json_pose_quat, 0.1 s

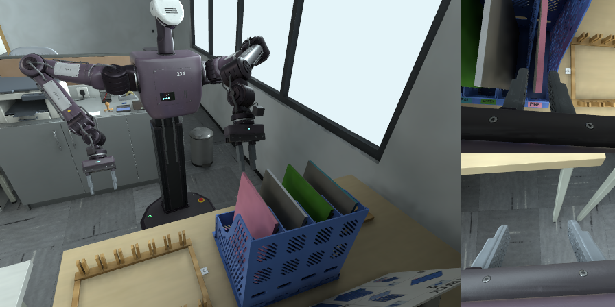R 325 -363 96, 64 -4 -77, -6 -100 0, 70. L 705 43 330, 56 -15 -82, -14 -99 9, 24. Base. Camera 1183 -281 728, -74 41 -53, 46 89 4
{"right": {"position": [0.325, -0.363, 0.096], "rotation": [0.011, 0.939, -0.026, 0.342], "gripper": 0.070}, "left": {"position": [0.705, 0.043, 0.330], "rotation": [0.063, 0.952, -0.054, 0.296], "gripper": 0.024}, "base": [0.000, 0.000, 0.000]}

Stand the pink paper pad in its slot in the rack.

{"left": {"position": [0.668, 0.060, 0.339], "rotation": [0.067, 0.952, -0.053, 0.295], "gripper": 0.064}}
